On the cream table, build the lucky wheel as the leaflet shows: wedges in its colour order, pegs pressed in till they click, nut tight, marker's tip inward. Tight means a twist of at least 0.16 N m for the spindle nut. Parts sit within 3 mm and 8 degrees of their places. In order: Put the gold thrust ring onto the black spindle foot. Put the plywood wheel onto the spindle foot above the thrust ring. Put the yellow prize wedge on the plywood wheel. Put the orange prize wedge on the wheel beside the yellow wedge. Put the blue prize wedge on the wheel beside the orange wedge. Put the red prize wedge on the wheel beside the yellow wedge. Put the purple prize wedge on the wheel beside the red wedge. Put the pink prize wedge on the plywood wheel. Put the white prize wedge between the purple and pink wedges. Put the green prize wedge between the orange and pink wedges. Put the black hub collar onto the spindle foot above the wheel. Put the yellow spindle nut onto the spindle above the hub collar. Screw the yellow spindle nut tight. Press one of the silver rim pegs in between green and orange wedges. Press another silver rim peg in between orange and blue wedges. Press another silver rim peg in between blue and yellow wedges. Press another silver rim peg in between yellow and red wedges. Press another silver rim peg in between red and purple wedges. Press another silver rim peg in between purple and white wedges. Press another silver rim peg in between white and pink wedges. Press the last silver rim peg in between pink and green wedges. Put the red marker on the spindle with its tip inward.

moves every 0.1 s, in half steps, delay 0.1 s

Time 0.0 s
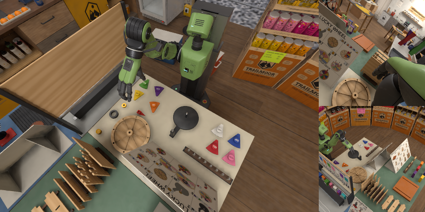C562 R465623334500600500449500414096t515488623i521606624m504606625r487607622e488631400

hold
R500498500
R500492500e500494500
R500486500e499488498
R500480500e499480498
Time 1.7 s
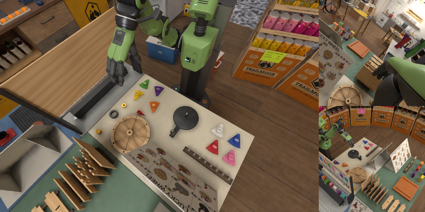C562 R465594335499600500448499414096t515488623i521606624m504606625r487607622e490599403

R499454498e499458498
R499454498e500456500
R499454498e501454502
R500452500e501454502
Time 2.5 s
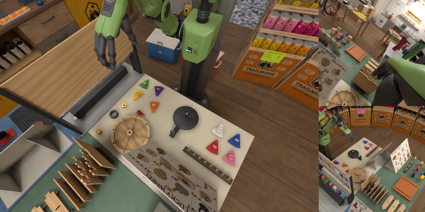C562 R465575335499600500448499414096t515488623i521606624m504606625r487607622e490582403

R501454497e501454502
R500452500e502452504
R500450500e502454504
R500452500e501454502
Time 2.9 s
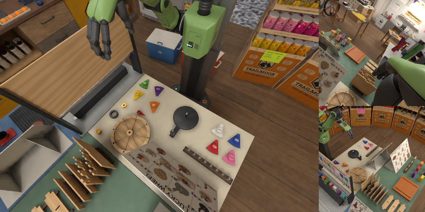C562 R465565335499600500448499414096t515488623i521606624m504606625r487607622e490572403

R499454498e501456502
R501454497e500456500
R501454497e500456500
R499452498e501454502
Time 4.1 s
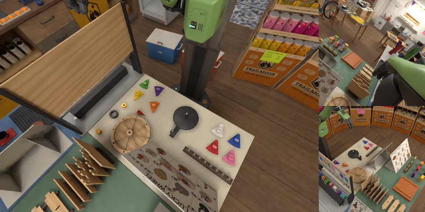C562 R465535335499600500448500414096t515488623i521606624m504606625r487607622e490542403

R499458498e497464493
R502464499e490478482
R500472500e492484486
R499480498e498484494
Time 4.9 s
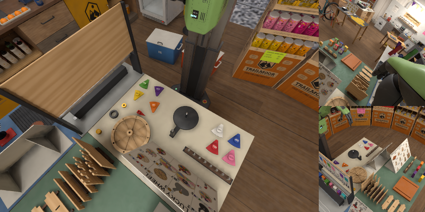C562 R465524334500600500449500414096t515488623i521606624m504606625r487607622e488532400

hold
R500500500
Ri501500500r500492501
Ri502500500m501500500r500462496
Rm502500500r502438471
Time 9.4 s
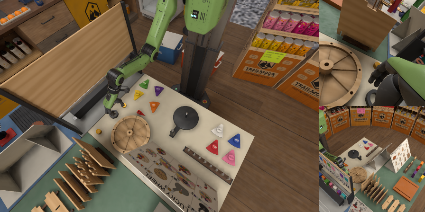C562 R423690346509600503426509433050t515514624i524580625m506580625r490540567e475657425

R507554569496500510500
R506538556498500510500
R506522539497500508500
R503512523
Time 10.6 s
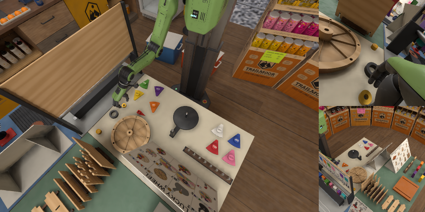C562 R424704362500600500425500433044t515517625i524576625m506577625r490540567e479665441

R497524499t500504500i500495500m500496500
R498518501t500504500i500495500m500496500
R500508500t500504500i500495500m500496500
Rt500504500i500495500m500496500
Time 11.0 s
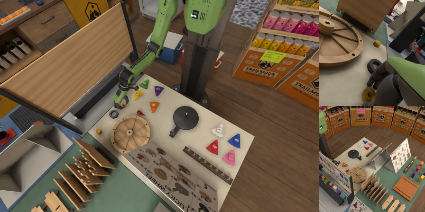C562 R424709361500600500426500433034t515522625i524570625m506572625r490540567e479665441

Rt500505500i500495500m500496501
Rt500506500i500494500m500496501
Rt500506500i500499500m500495500
Rt500501499m500494499
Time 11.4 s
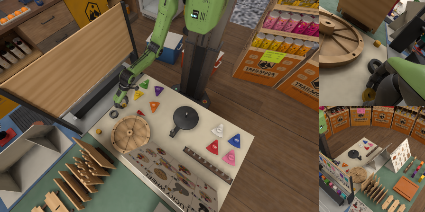C562 R424709361500600500426500433027t515524625i524565626m506567626r490540567e480665441

Rt501507499i499496499m500498499r500500499
Rt501512497i499492498m500496498r500500497
Rt502518496i499491498m500494498
Rt502519495m500494497r500500497
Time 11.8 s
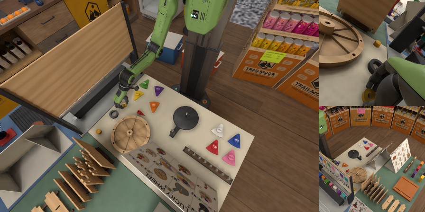C562 R424709361500600500426500433025t515524625i524564626m506565626r490540565e480665441

R499488503t502518496r500500497
R505470502m500494498r500500497
R526452504501496502500t501516496i498491497m499493498r500500497
R552444510501490502500
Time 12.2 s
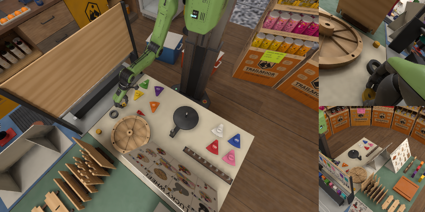C562 R424706361500600500426500433024t515526625i524564626m507566625r490540561e480665441

R570442516500486500500r500501497
R574446516500484500500
R568454512502484499500
R556462509502486499500r500501498
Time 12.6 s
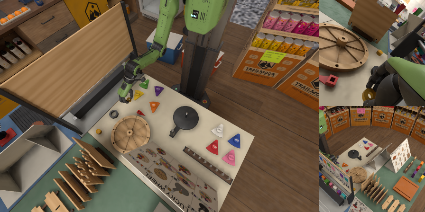C562 R437694364499600500433499426024t515526625i524564626m505566625r490541558e486668445

R541474504501490497500
R526484504501494497500
R514492503
hold
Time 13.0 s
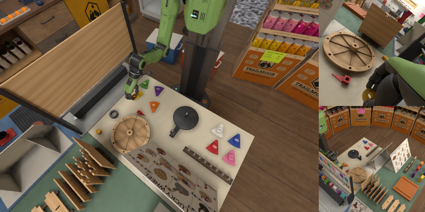C562 R446688366500600500438500421023t515526625i524564626m505566625r490542556e491670445

hold
hold
hold
B499500498
B498500496
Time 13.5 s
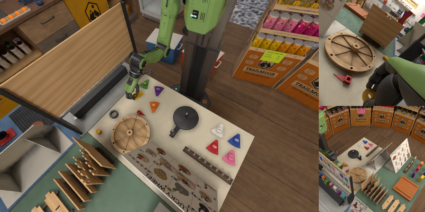C562 R447688366500600500439500421023t515526625i524564626m505566625r490542556e492670445

B498500493
R500498500 B497500492
B496500490
B495500488
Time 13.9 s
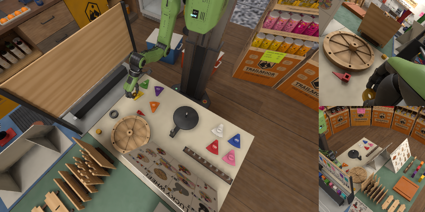C562 R446688369500600500437500422023t515526625i524564626m505566625r490542556e492670447

B495500486
B494500486
B493500485
B493500484
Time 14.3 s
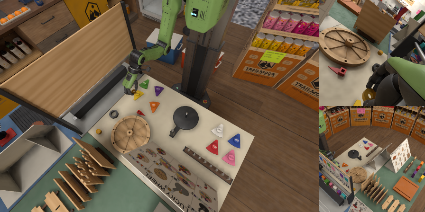C562 R444688375500600500434500425023t515526625i524564626m505566626r490542556e493670451

B493500483
B493500482
B493500482
B493500483
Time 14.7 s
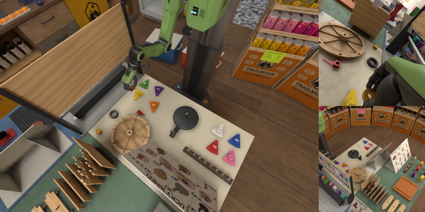C562 R442688383500600500431500428023t515526625i524564626m505566626r490542556e494670456

B493500484
B494500484
B494500485
Rt500516495m501493497r500501500 B494500486
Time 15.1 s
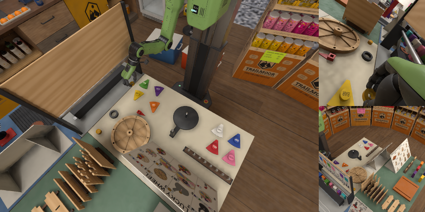C562 R440688392500600500427500432023t515526625i524564626m505566626r490542556e497670463

B495500487
B496500489
B496500491
B497500492
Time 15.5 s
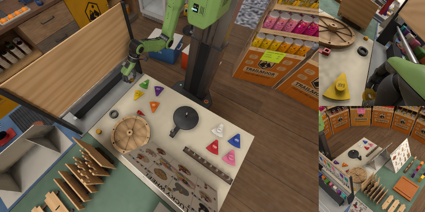C562 R439688398500600500424500434024t513526624i524564626m506566625r490543556e498670466

B498500494
B498500497
hold
hold
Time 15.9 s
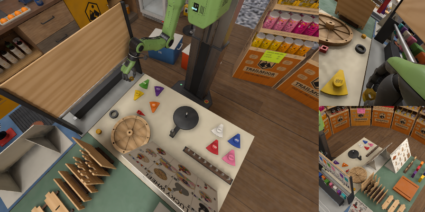C562 R438688401500600500423500436024t513526624i524564626m506566625r490543556e499670468

Rt502516496
hold
hold
hold
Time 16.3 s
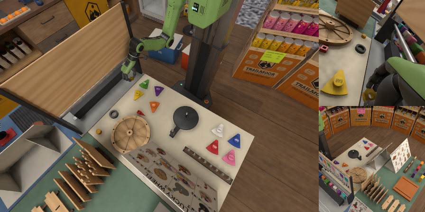C562 R438688401500600500423500436024t513526624i524564626m506566625r490543556e499670468

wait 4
Rt503516496
hold
hold
hold
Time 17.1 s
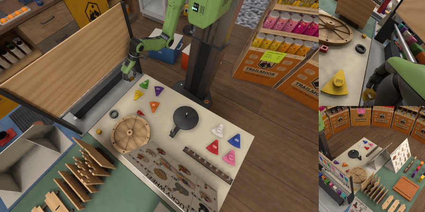C562 R438688401500600500423500436024t515526624i524564626m506566625r490543556e499670468

hold
hold
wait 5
R508500511500502500500
R516500523
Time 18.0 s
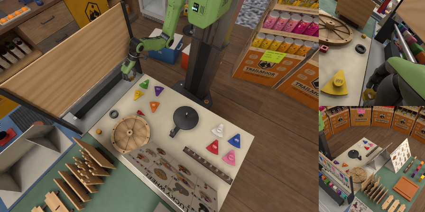C562 R438688401500600500423500436024t515526624i524564626m506566625r490543556e499670468

R517498525498502501500
R515500521
R508500511500502500500
hold
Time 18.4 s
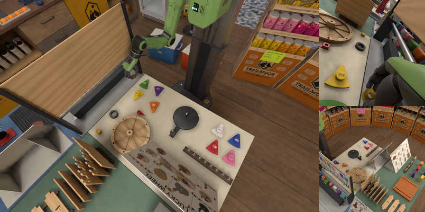C562 R442688406500600500422500437024t515526624i524564626m506566625r490543556e501671473

hold
hold
B500500506
B500500516
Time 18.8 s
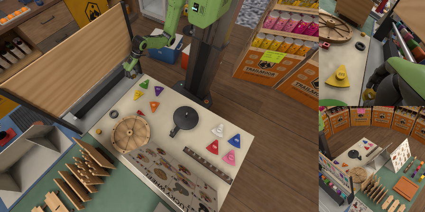C562 R442688406500600500422500437024t515526624i524564626m506566625r490543556e502671473

B500500528
R501500497 B500500538
B500500548
B500500556
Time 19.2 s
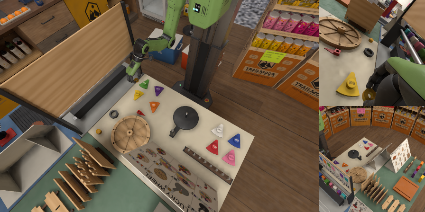C562 R448688395500600500428500430024t515526624i524564626m506566625r490543556e501671469

R502498499 B500500564
B500500570
R502500499500498500500 B500500575
R502500499 B500500577
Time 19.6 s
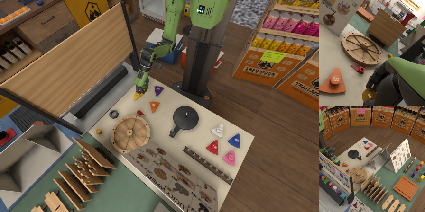C562 R467688370500600500446500416024t515526624i524564626m506566625r490543556e502671454

R502500499 B500500579
B500500579
B500500577
B500500573
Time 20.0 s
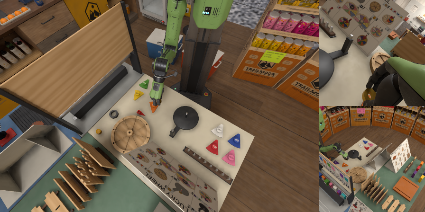C562 R488688353500600500465500406024t515526624i524564626m506566625r490543556e505671443

B500500568
B500500562
B500500554
B500500544
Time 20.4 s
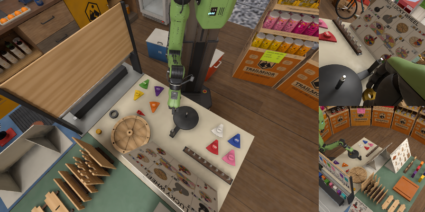C562 R512688340500600500484500401024t515526624i524564626m506566625r490543556e511671431

B500500534
R498500502t500516496 B500500524
B500500513
R498498502500502500500
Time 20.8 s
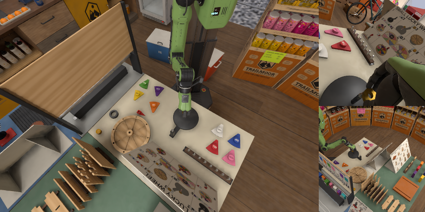C562 R524688336500600500494500400024t514526624i524563626m506566625r490543556e515671426

hold
hold
hold
hold
R506504499500498500500
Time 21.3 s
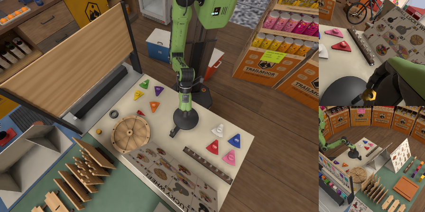C562 R523688336500600500493500400024t514526624i524563626m506566625r490543556e514671426

R511508498500496500500
R513508497500496500500t502516497
R511506496498498500500
R506504499498498500500
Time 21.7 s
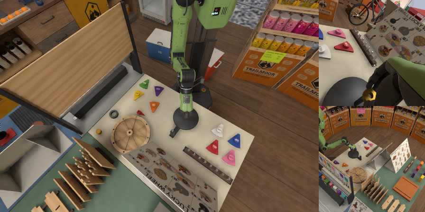C562 R525689336501600500496500400024t514526625i524563625m506566625r490543556e516671426

hold
hold
R502508500
R502516498502500500500
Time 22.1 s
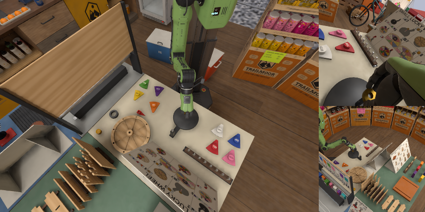C562 R526690335501600499496499400024t514526625i524563625m506566625r490543556e516671426

R502520498
R502516498500500500500
hold
R500504500
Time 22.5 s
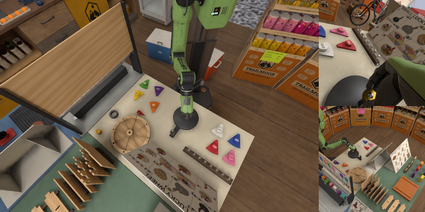C562 R526693335501600500497500400024t514526625i524563625m506566625r490543556e517671427

Rt503517495m499493498
hold
hold
hold
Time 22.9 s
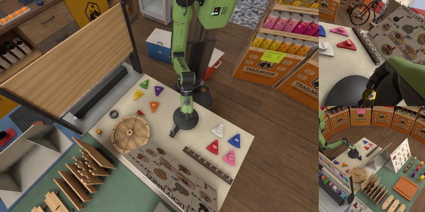C562 R526694335501600500497500400023t515526625i524563625m505566625r490543556e517671428

hold
hold
Rt501516496
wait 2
R502514498
R502530498
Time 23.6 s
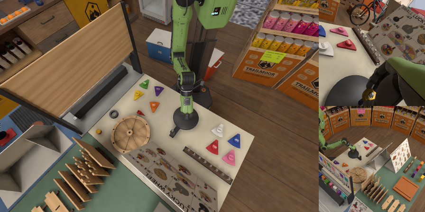C562 R526694335501600500497500400023t515526625i524563625m505565625r490543556e517671428

R502542500500500500500
R500544500
R500536498
R502524498500498500500
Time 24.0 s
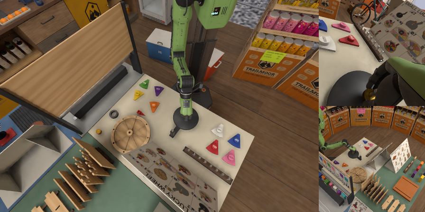C562 R526702335501600500497500400023t515526625i524563625m505565625r490543556e517672430

R502512500
R500504500500500500500
R502504498
Rt500516496i499492498m501494498
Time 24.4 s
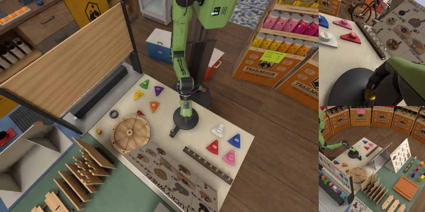C562 R526705335501600500497500400023t515526625i523563625m505565625r490543556e517672431

Rt500512497i500494498m501495498
R500502498t500504499i500498499m500498499
Rt501499500i500502500m499500500
Rt501498500i499504500m499502500
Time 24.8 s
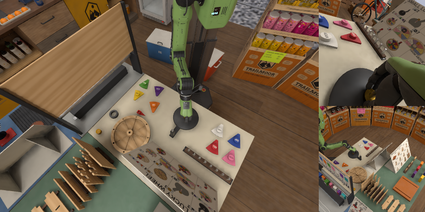C562 R527705335501600500497500400024t514525625i524562625m506566625r490543556e517672430

R498498500t501497500i500505500m500504500
R496484501498502500500t501496500i500505500m500505500
R490470498498504500500t500490500i500513501m500511500r500498504
R459472489500514500500t500489500i500515501m501512500r500497506
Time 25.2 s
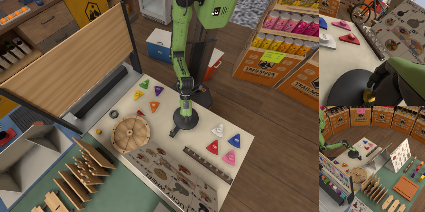C562 R526702335501600499496499400033t515521625i524568625m505571625r490543556e517672430

R427482478500526502500t500492500r500498507
R406492472500532502500t500497500r500499506
R400496469500536502500
R398496470500536502500m500501500r500500502
